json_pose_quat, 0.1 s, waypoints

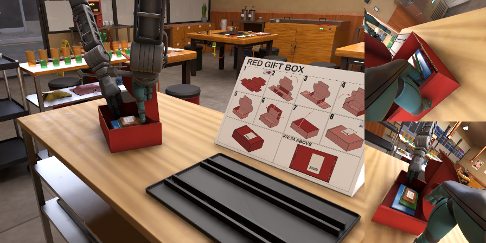R 45 -321 973, 10 18 -98, 53 83 20, 96, tips 15 -12 123, 23 103 125, 3 103 126, -13 107 122. L 118 -42 864, 26 -8 -96, 35 94 2, 3, tips 15 -34 124, 24 -52 124, 7 -52 124, -10 -43 56. Base. Camera -430 -1031 1262, 62 69 -37, 74 -67 -1
{"right": {"position": [0.045, -0.321, 0.973], "rotation": [0.026, 0.278, 0.955, 0.100], "gripper": 0.096, "thumb": [0.015, -0.012, 0.123], "index": [0.023, 0.103, 0.125], "middle": [0.003, 0.103, 0.126], "ring": [-0.013, 0.107, 0.122]}, "left": {"position": [0.118, -0.042, 0.864], "rotation": [0.136, 0.178, 0.974, -0.015], "gripper": 0.003, "thumb": [0.015, -0.034, 0.124], "index": [0.024, -0.052, 0.124], "middle": [0.007, -0.052, 0.124], "ring": [-0.010, -0.043, 0.056]}, "base": [0.000, 0.000, 0.000]}

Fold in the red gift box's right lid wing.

{"right": {"position": [0.052, -0.303, 0.978], "rotation": [0.039, 0.376, 0.921, 0.094], "index": [0.022, 0.106, 0.124], "middle": [0.004, 0.108, 0.125]}, "left": {"position": [0.118, -0.038, 0.854], "rotation": [0.133, 0.174, 0.976, -0.010], "gripper": 0.000, "thumb": [0.019, -0.068, 0.108], "index": [0.020, -0.039, 0.118], "middle": [0.005, -0.038, 0.116], "ring": [-0.010, -0.042, 0.056]}}
